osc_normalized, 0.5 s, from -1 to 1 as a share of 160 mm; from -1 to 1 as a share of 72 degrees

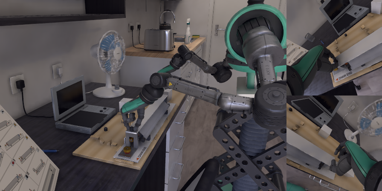R 425 -38 123, -1 0 -100, 100 1 -1, 9, tips 17 30 107, 18 65 108, 6 43 74, -10 40 66, -22 39 59. L 415 383 104, 0 1 -100, -100 -1 0, 1, tips 16 -40 124, 15 -67 125, 7 -45 62, -10 -43 56, -22 -42 51. Base. Camera 98 1131 511, 33 -89 -33, -94 -35 0

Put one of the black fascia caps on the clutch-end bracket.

[0.000, 0.000, 0.000, 0.000, 0.000, 0.000, 0.82, 0.000, 0.000, 0.000, 0.000, 0.000, 0.000, 0.000, 0.000, 0.000, 0.000, 0.000, 0.000, 0.000, 0.000, 0.000, 0.000, 0.000, 0.000, 0.000, 0.000, 0.000, 0.84, -0.001, 0.039, 0.005, -0.002, -0.025, 0.002, 0.000, 0.002, 0.008, 0.001, 0.008, 0.008, -0.003, 0.006, 0.006, 0.000, 0.000, 0.000]
